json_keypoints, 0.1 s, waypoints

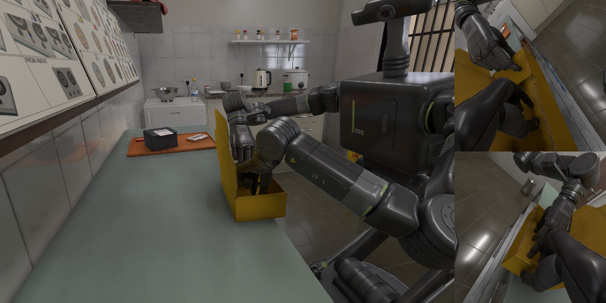R 468 -92 868, 1 7 -100, 12 99 8, 14, tips 15 26 124, 16 66 124, 6 44 67, -10 41 60, -22 41 55. L 494 28 836, 7 -1 -100, 3 100 -1, 9, tips 15 -30 124, 16 -65 125, 7 -44 72, -10 -41 65, -21 -39 59. Base. Camera 745 562 1169, -29 -90 -33, -95 31 -1
{"right": {"points": [466.6, -100.5, 987.5, 466.0, -108.2, 866.5, 470.1, -75.1, 869.1], "thumb": [15.1, 26.3, 123.6], "index": [15.7, 66.0, 124.4], "middle": [6.2, 43.6, 67.1], "ring": [-10.1, 41.0, 60.0], "little": [-21.8, 40.5, 54.5]}, "left": {"points": [485.6, 28.6, 956.1, 494.5, 42.5, 836.3, 493.7, 13.0, 836.4], "thumb": [15.2, -29.6, 123.6], "index": [16.0, -64.5, 124.7], "middle": [6.6, -43.6, 72.4], "ring": [-9.9, -40.6, 64.7], "little": [-21.0, -39.2, 58.8]}, "base": [0.0, 0.0, 0.000]}

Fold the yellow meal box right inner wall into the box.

{"right": {"points": [466.7, -100.8, 986.8, 466.0, -109.5, 865.8, 470.5, -73.9, 868.5], "thumb": [15.1, 24.5, 124.4], "index": [14.8, 67.6, 125.2], "middle": [6.2, 43.6, 68.4], "ring": [-10.2, 41.5, 61.3], "little": [-20.8, 40.3, 55.7]}, "left": {"points": [486.0, 28.5, 951.0, 494.6, 46.3, 831.3, 493.5, 10.1, 831.3], "thumb": [14.8, -24.9, 124.6], "index": [15.4, -68.6, 125.6], "ring": [-10.0, -40.7, 63.6], "little": [-20.7, -39.2, 58.9]}, "base": [-0.2, 1.0, 0.000]}
